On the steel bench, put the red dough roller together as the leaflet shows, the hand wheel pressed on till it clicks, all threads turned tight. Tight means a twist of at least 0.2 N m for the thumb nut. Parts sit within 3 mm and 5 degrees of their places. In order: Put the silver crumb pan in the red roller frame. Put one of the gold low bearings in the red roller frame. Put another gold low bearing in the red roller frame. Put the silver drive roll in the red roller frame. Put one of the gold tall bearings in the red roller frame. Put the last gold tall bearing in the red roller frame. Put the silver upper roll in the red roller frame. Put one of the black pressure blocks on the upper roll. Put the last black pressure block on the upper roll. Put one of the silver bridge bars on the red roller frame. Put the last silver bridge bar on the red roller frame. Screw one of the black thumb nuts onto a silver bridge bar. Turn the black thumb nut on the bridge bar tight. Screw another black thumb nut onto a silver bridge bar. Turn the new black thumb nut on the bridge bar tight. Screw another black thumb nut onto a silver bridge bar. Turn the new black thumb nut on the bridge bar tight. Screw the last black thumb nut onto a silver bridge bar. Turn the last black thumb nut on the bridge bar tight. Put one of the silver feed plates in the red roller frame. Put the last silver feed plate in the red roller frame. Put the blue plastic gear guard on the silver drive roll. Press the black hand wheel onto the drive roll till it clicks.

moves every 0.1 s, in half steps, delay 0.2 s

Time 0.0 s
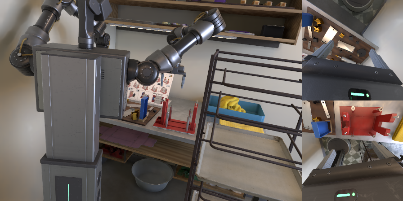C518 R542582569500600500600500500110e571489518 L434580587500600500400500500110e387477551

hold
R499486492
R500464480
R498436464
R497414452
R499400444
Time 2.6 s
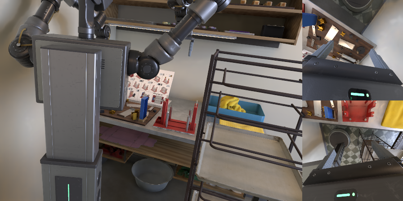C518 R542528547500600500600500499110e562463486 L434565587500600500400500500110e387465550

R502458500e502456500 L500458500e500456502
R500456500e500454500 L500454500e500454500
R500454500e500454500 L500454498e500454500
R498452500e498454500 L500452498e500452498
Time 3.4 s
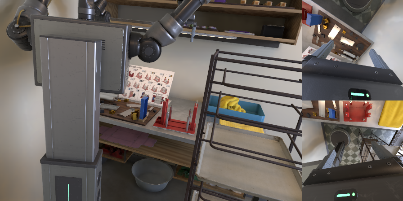C518 R542511548500600500600500500110e562444486 L434548587500600500400500500110e387447550

R500456500e502456500 L498456500e500456500
R500456498e502456500 L498456500e500456502
R500454500e500454500 L500456500e500454500
R500458500e502456500 L500458500e500456502
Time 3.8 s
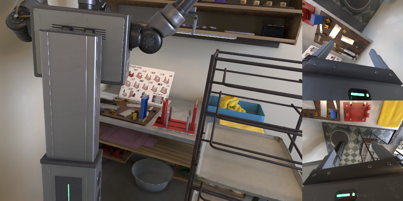C518 R542502548500600500600500500110e562435486 L434539587500600500400500500110e387437550

R500466500e508460503 L500466500e501460506
R500478500e508474503 L500478498e501472506
L500490500
hold
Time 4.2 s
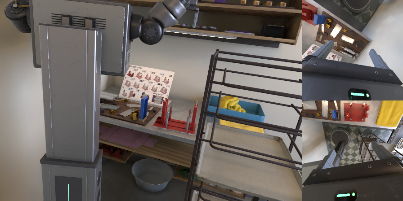C518 R542496548500600500600500499110e563428486 L434532587500600500400500500110e387430551

R498498500
hold
hold
hold
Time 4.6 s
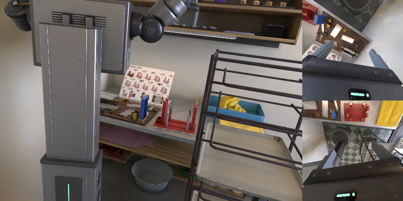C518 R542496548500600500600500500110e563428486 L434532587500600500400500500110e387430551

B499500496
B495500486
B490500473
R503498492 L503498494 B485501459
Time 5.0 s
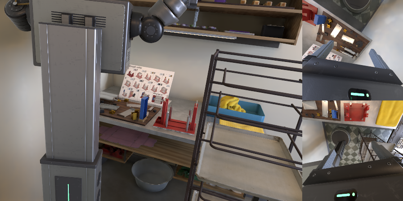C518 R544496544500600500600500497110e563428483 L437532587500600499400500503110e388430551

B481501448
B478501439
R501500492 B476501433
L500498498 B474502427
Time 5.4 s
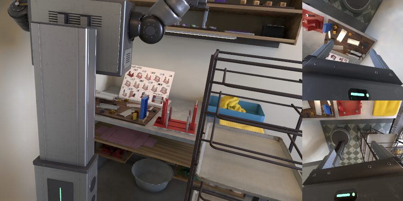C518 R553495521500600500599500483110e562428457 L452532578500600499401500517110e400430550

R496498500 B473502425
B473502426
B474502431
B476502436
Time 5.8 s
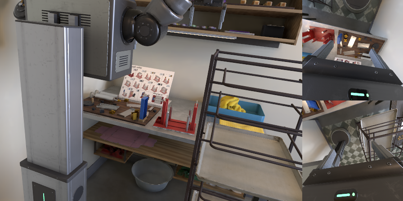C518 R559495478500600500591500459110e555428418 L477532558500600500409500541110e417430545

B480501445
R499500506 L497502506 B484501455
B488501468
B492500481
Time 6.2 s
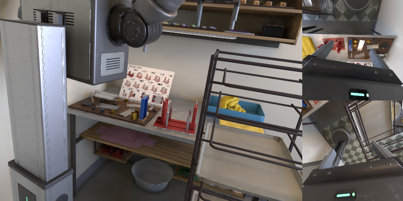C518 R558495449500600501584500445110e542428390 L488532542500600500416500555110e429430539

R501500508 B498500491
R501500508 L498500504 B505500489
B513500476
R504500504 L504502504 B520500460
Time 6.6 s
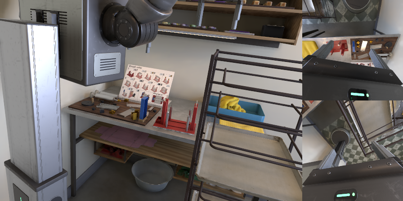C518 R557495446500600500582500443110e539428384 L491532540500600500418500557110e432430538

R506502499 B526499447
B531498437
L506500497 B535498431
B537498428
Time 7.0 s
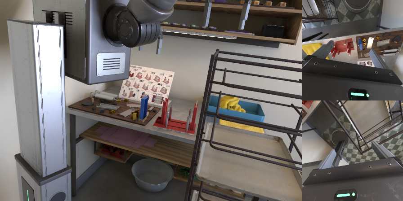C518 R563495436500600500572500431110e536428377 L511532539500600500427500569110e453430545

B537498427
R498498500 L500500500 B535498431
B532498438
B527499447
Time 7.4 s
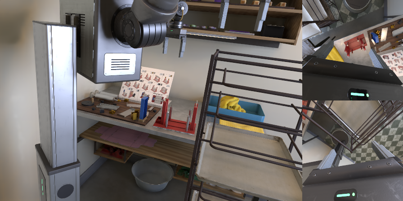C518 R569495420500600500556500417110e529428368 L540532531500600500443500582110e484430549

R498500498 L496498498 B520499460
B513499474
B505500490
R492496505 L490498505
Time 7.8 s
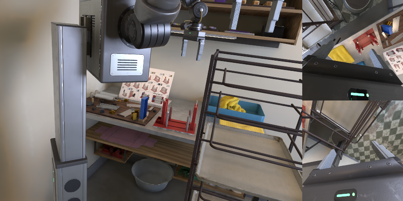C518 R571496409500600500545500411110e525428363 L557532523499600500454500589110e503430549

L492498505
L496498502
hold
R506502497
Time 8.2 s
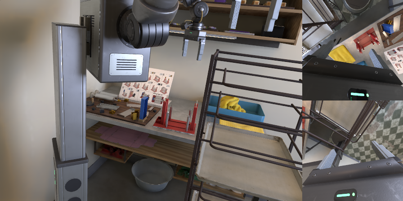C518 R569495410500600500545500411110e525428363 L555532524500600500454500589110e503430549

hold
hold
hold
hold
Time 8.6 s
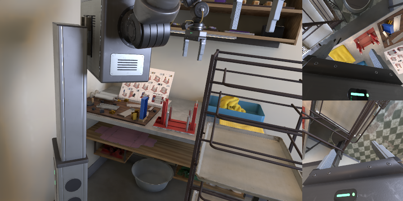C518 R571496409500600500545500411110e525428363 L556532524499600500454500589110e502430549

hold
L494506523500490500500
L484516546500480498500
L471532573500468498500e491514573
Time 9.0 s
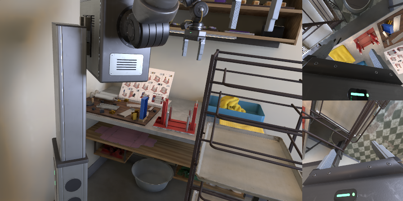C518 R570495409500600500545500411110e525428363 L555532526500600500451500587110e502430550

L463548590498462498500e494534607
L458558601498458498500e495556631
L455560599498456498500e491564632
L453562593500456498500e482572626
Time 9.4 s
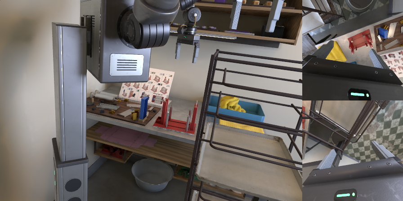C518 R570495409500600500545500411110e525428363 L549540541501600499433502574110e501436569

L452564587500456498500e476580621
L450564583500458498500e469586614
L446564584500458498500e458580605
L444566584498456496500e449582595
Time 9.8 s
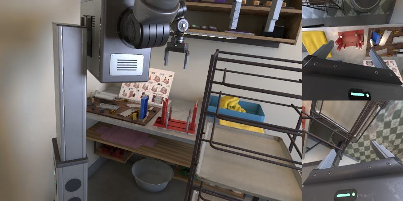C518 R570495409500600500545500411110e525428363 L538555561503600499412504547110e496451594

L442568582498456496500e440582588
L439568578498458498500e434586583
L435570577498458498500e427586573
L435568571498456498500e416586569
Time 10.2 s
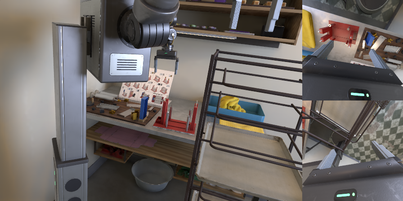C518 R570495410500600500545500411110e525428363 L526568577505600498402506519110e484468612

L430568569498456498500e409586559
L428568567498456498500
L426570566498456498475
L426570562496456498500
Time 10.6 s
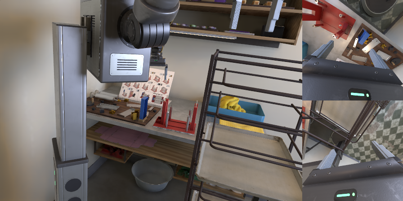C518 R570495409500600500545500411110e525428363 L512582591507600498401507489110e466484624

L423570558496458498500e390574523
L421570556496458498500e385572515
L417570554496456498500
L415568551496456498500
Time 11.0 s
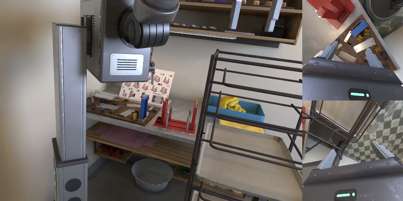C518 R570495409500600500545500411110e525428363 L499594601509600497407507464085e445498629

L414568547496456498500
L412568543496456498500
L412568543496456496500
L409566539496458496500
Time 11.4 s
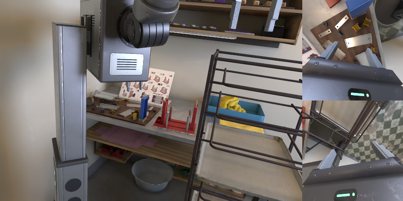C518 R570495409500600500545500411110e525428363 L482608610510599497423506437085e425505627

L407568537494458499500
L409566533494458499500
L407566531494456499500
L408562527496458498500
